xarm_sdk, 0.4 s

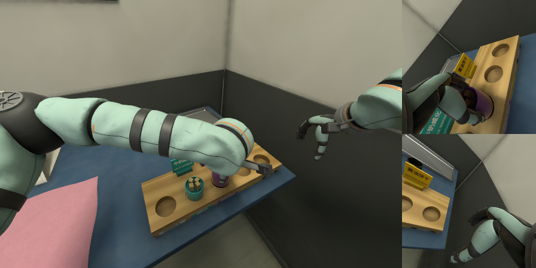R 575 -264 141, 0 0 -100, 100 0 0, 70, tips 12 -2 104, 18 80 105, 4 81 106. L 532 -31 76, -2 1 -100, -100 0 2, 45, tips 13 -7 105, 17 -64 105, 3 -64 105. Base. Camera 265 4 411, 79 6 -61, 6 -100 -2
right.set_servo_cartesian([575.0, -263.7, 140.7, -179.9, 0.0, 90.2])
right.set_gripper_position(742)
right.move_thumb(12.3, -2.4, 104.4)
right.move_index(17.7, 80.5, 105.4)
right.move_middle(3.7, 80.7, 105.6)
left.set_servo_cartesian([532.1, -31.0, 76.0, 178.8, 0.4, -89.8])
left.set_gripper_position(472)
left.move_thumb(12.5, -7.0, 104.6)
left.move_index(17.5, -64.3, 105.1)
left.move_middle(3.0, -64.4, 105.0)
base.move(0.0, 0.0, 0.0)

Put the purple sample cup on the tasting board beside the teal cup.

right.set_servo_cartesian([574.9, -263.5, 140.8, -179.9, 0.1, 90.2])
right.set_gripper_position(740)
right.move_thumb(12.3, -2.3, 104.5)
right.move_index(17.6, 80.1, 105.4)
right.move_middle(3.8, 81.3, 105.4)
left.set_servo_cartesian([532.3, -30.7, 65.7, 178.9, 0.4, -89.7])
left.set_gripper_position(315)
left.move_thumb(14.9, -36.0, 98.7)
left.move_index(16.7, -46.0, 100.4)
left.move_middle(3.8, -53.9, 102.1)
